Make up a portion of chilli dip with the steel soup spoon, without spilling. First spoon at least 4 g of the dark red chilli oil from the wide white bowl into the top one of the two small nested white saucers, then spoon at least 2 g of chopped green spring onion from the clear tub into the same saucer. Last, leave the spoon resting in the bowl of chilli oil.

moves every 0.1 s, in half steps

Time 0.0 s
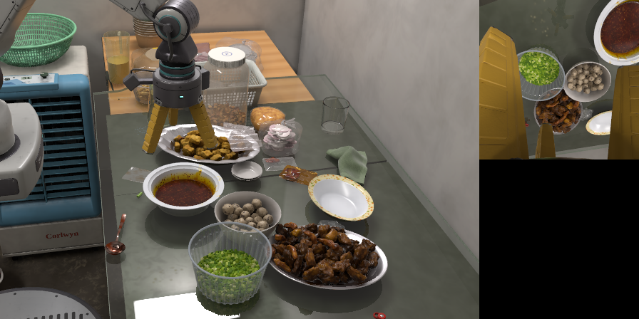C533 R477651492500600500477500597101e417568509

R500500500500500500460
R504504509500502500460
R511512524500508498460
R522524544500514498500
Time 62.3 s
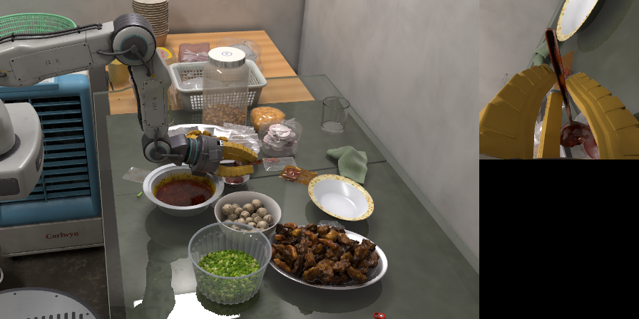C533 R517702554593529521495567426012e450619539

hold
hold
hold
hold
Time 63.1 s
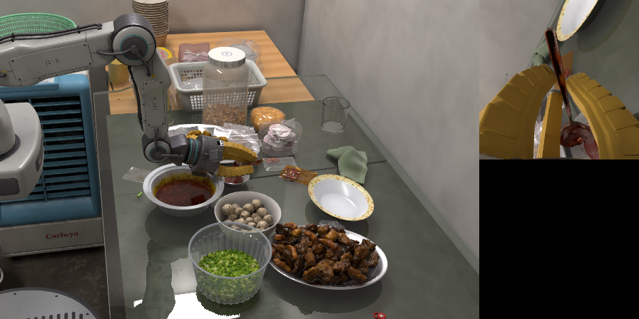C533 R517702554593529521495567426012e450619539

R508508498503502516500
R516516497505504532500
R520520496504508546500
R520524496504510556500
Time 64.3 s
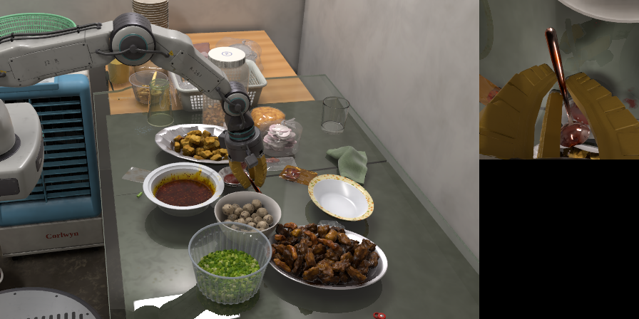C533 R518714550519598504410519461012e450618537

R456488487500560549500
R451474492495564544500
R450464496492566539500
R451464490491554526500
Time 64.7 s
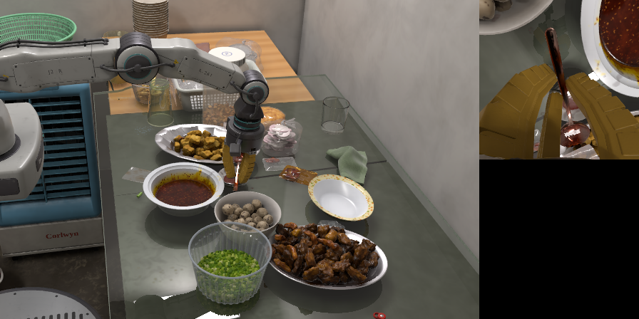C533 R508708548489599498401489507012e452628537

R451476480493532516500
R449482472496520509500
R445488465499514504500
R435492457500510502500
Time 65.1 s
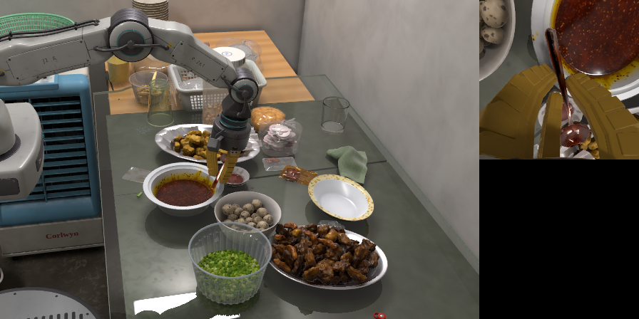C533 R497705542483599497404484522012e450615535

R424494451498512502500
R416494451497526507500
R410492454492542512500
R409486468486560519500
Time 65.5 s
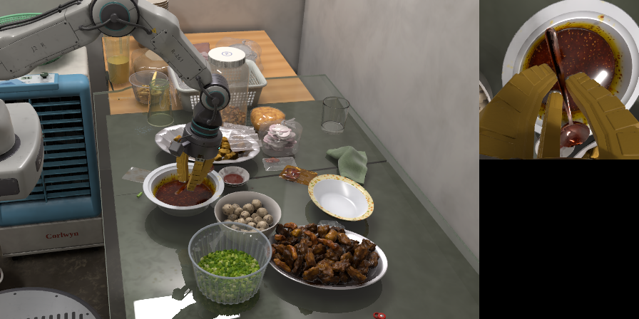C533 R478704532477597498413481546012e445599529

R410482483479570525500
R421486493475568528500
R436492497475558528500
R457498501479542525500
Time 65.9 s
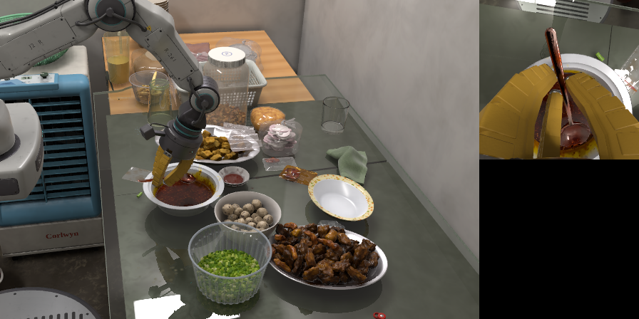C533 R462701530457590496449480583012e444596528

R476500503484526520500
R488500503492512512500
hold
R500500498500500500500
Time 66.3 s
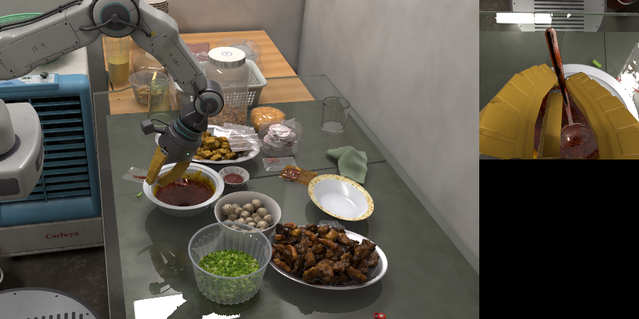C533 R460701531451587495457481588012e445599529

hold
R502504500500500502500
R506518501499500513500
R511534504496500521500
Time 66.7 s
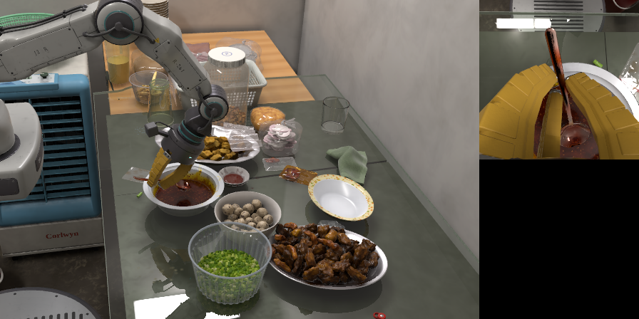C533 R461704531445584494459479589012e447603529

R514538507498500519500
R516532509500498508500
R519522510502496498500
R519514512502496489500
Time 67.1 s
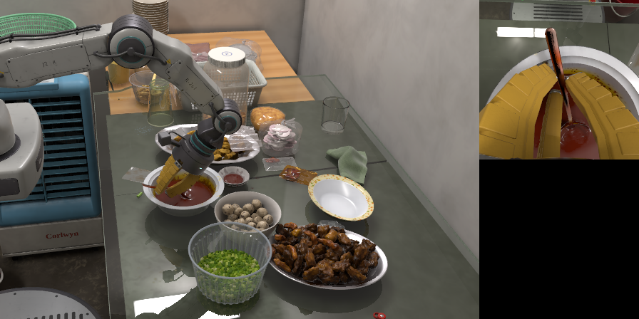C533 R465710533442581493458478588012e451617531

R517510513503496485500
R517510511504496483500
R518510506506492480500
R519506502511486473500
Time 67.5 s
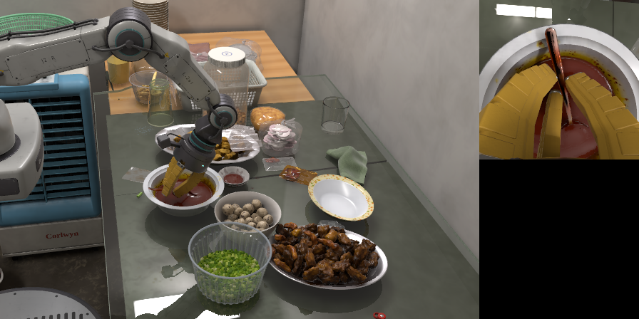C533 R469713536454589493451481585012e450613533

R523494495518474459500
R528482486523458454500
R534470476523440464500
R544466476520430479500
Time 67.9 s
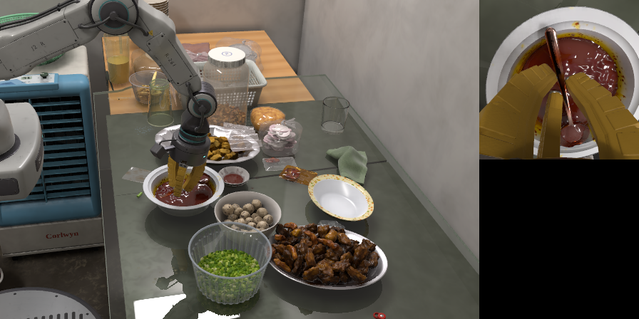C533 R475708532482598498419486558012e445598530

R556470496513434493500
R563480519508448500500
R567492537505466503500
R567498545502480502500
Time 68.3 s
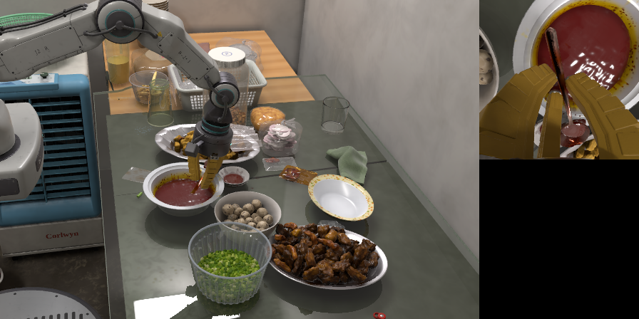C533 R490705537483598498405484526012e447603531

R565500545500488500500
R562504542500492498500
R559512534501490496500
R551520530503488495500
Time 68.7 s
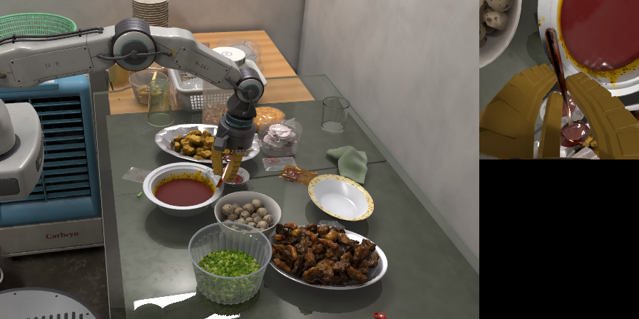C533 R503707546484599497403484518012e451620536

R543532519504480491500
R539542510507468486500
R540542504508458478500
R539536500508450472500
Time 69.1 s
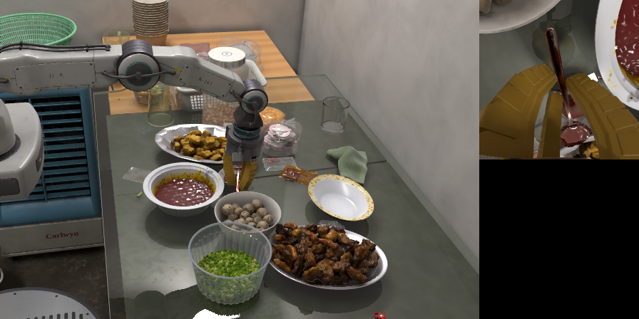C533 R510715549493600499400493496012e452632537

R537522502507446466500
R536510505504448462500
R532498507502452461500
R528490508499456457500
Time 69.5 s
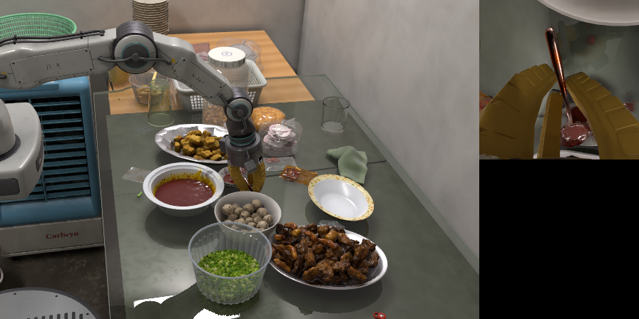C533 R519718550523597504414522455012e451622537

R525482511498462453500
R523474511496466452500
R519470512495472450500
R510470510496476446500
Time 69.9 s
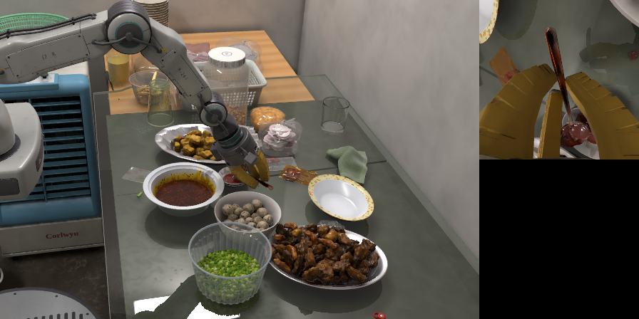C533 R523713553555583511440548435012e449611537

R500470508498480443500
R493468506498484443500
R489468504498486441500
R484468503498488441500
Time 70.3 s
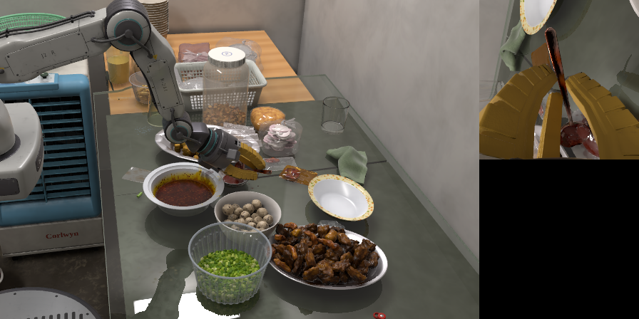C533 R521706554583553518474564428012e448610538

R480472502497490447500
R480476502496492454500
R488486501498496470500
R496494499
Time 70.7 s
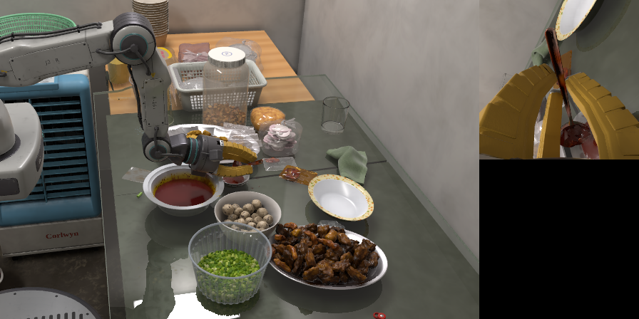C533 R517702554593530520495567426012e450618539

hold
hold
hold
hold
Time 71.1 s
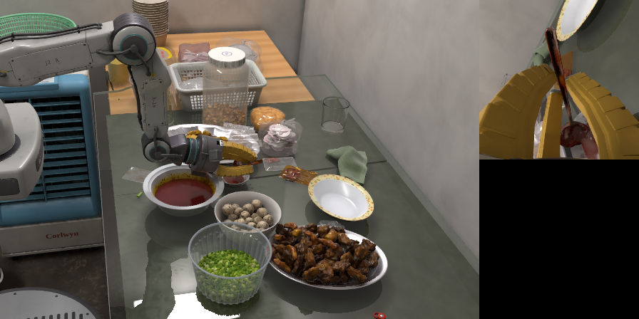C533 R517702554593529520495567426012e450619539

hold
hold
hold
hold
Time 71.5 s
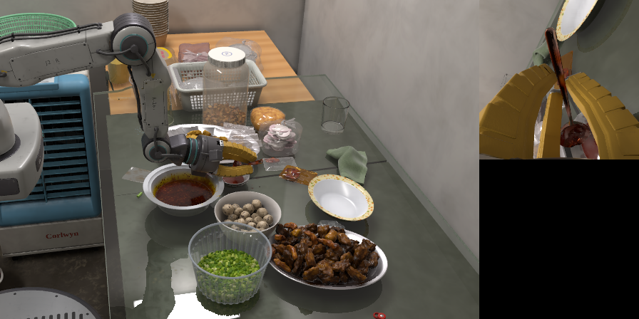C533 R517702554593529520495567426012e450619539

hold
hold
hold
hold
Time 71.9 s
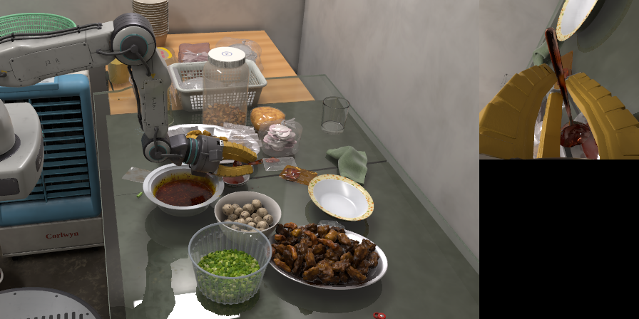C533 R517702554593529520495567426012e450619539

hold
hold
hold
hold
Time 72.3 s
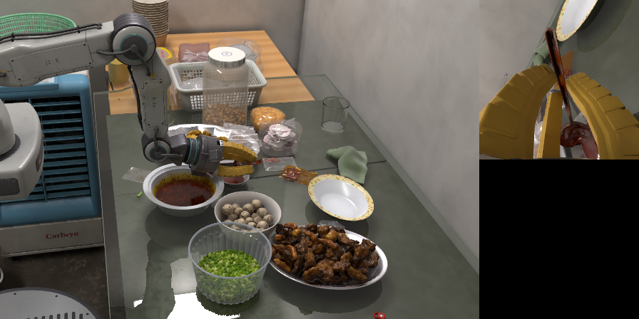C533 R517702554593529520495567426012e450619539

hold
hold
hold
hold
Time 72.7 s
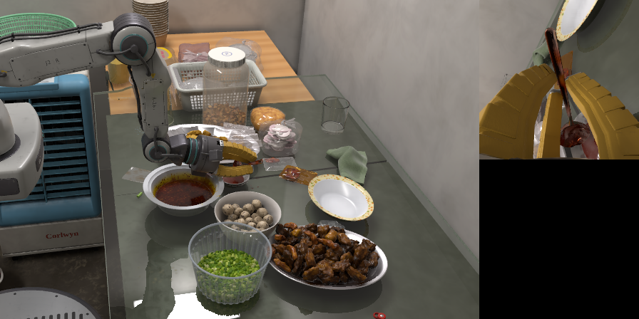C533 R517702554593529520495567426012e450619539

hold
hold
hold
hold
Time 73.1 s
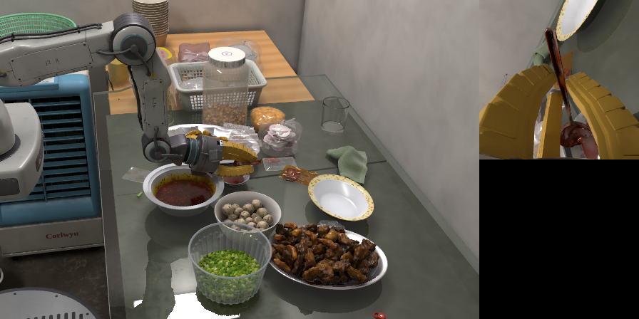C533 R517702554593529520495567426012e450619539

hold
hold
hold
hold
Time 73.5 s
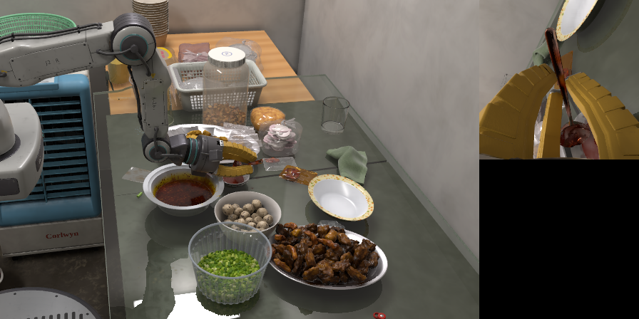C533 R517702554593529520495567426012e450619539

hold
hold
R512510497503502522500
R522522497504506546500
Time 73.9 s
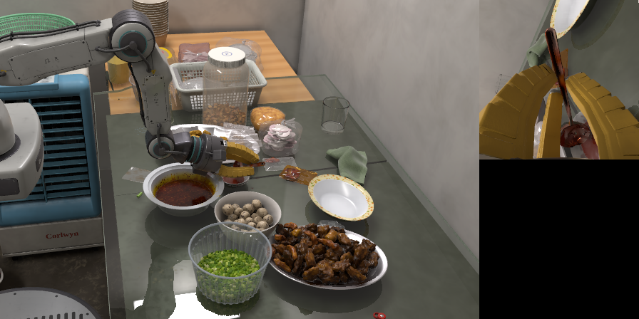C533 R519704554590539519487567427012e450617539

R524524497504508556500
R520524496502510557500
R513522493504514556500
R504520491504518558500
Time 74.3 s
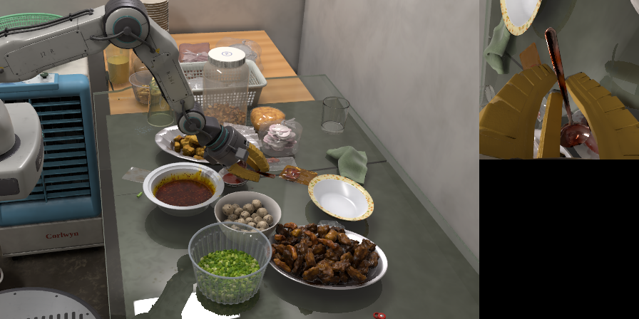C533 R523709553567572514454556432012e448609538

R496518489509526559500
R484516485511536561500
R474512483511544561500
R466504483508552558500
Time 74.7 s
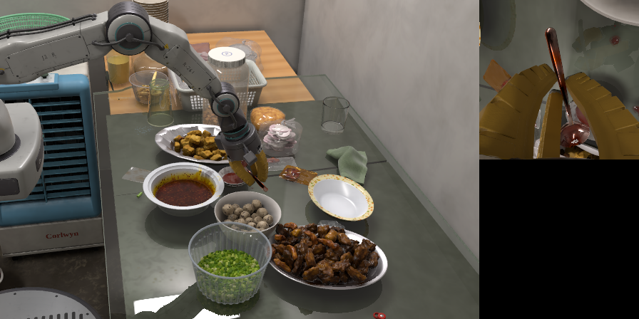C533 R520712551532594506417532455012e449612537

R458496485506556554500
R452488488501560551500
R454476494496556548500
R458466497493550542500
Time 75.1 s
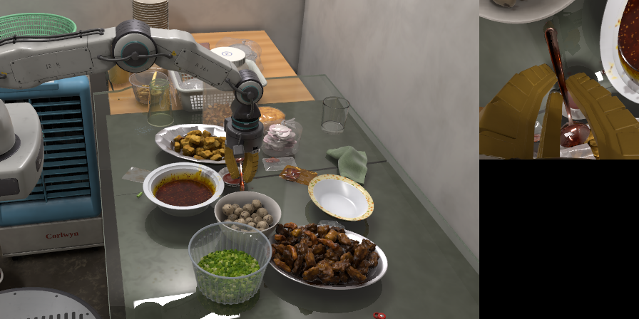C533 R511708549498600499400497496012e451621537

R470466482494534530500
R487476450499504513500
R504484423504480501500
R512488414505472497500
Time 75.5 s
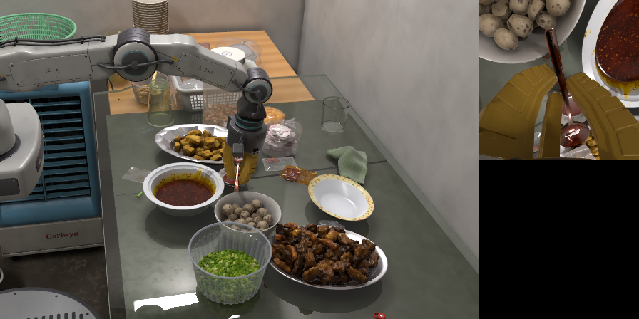C533 R510703537489599499401489496012e452624532

R516488411505470493500
R517486408504468489500
R519484406503466487500
R519482406501466484500
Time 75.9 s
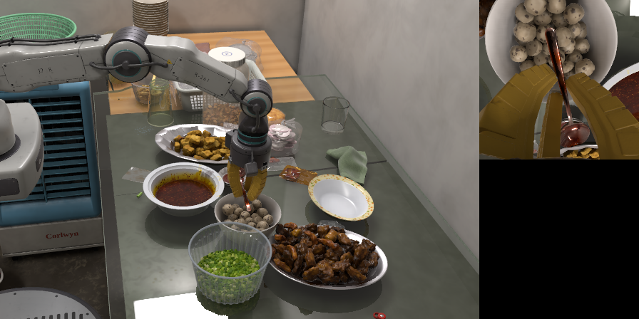C533 R514700516498600500404498471012e452619520

R519478408497466478500
R517474408494464473500
R517470408488464466500
R515466407482464457500
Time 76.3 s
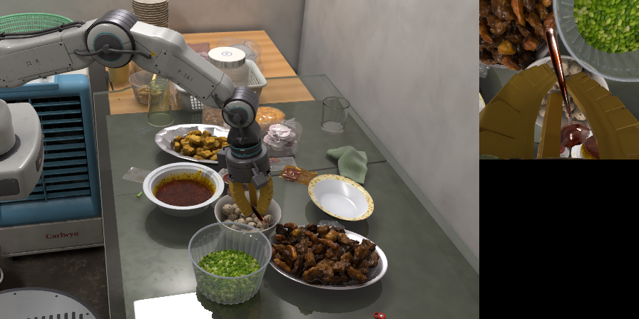C533 R518694496521598496417516446012e448606510

R511462408475462452500
R507458408466462448500
R502462416460466449500
R495468428460472456500
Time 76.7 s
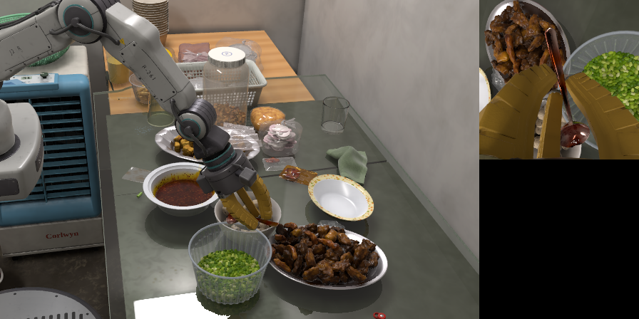C533 R519686478557580483443524422012e439592502

R492476442461480463500
R493484459469486472500
R496490474480492484500
hold
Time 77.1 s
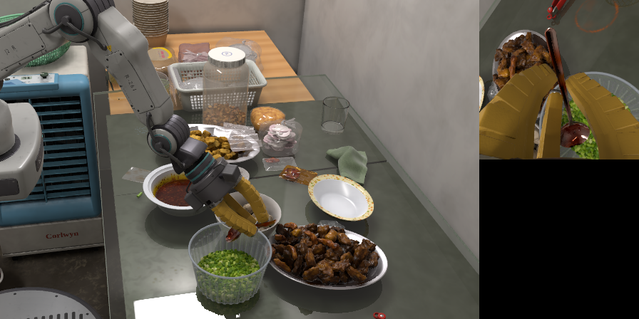C533 R517683470572565475455517413012e436590499

R499500496498500498500
R500500500
hold
hold
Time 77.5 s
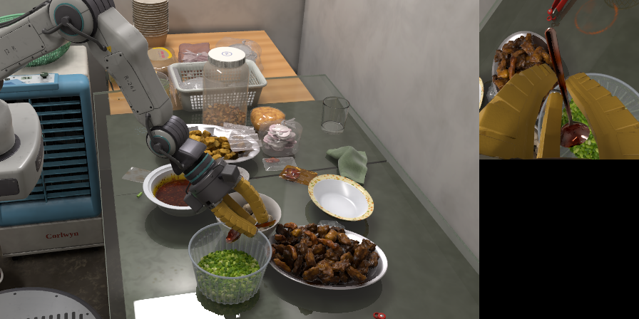C533 R517683470572565475455517412012e436590498

hold
R500500502
hold
R500500502
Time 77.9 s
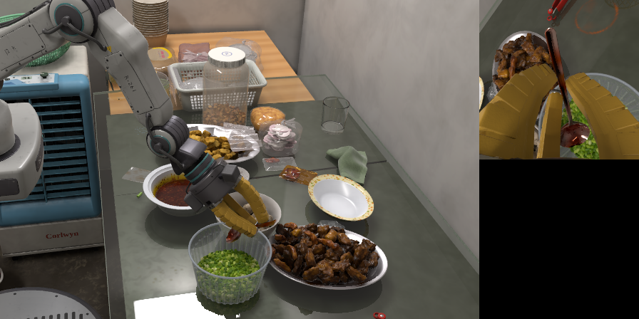C533 R518683470572565475455517412012e436590498

hold
hold
R500520500500500498500
R500540500
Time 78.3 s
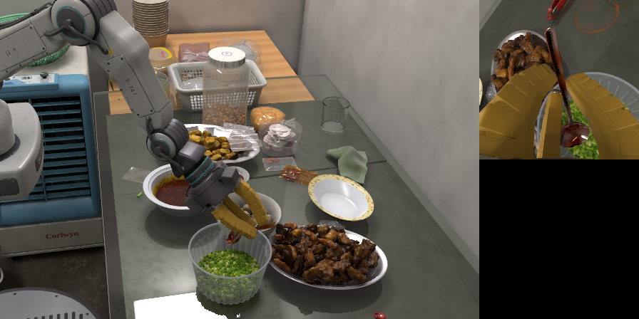C533 R518685471573564475455517412012e437592498

R500556500500500498500
R502560502499500496500
R502560502
R503552503498498500500
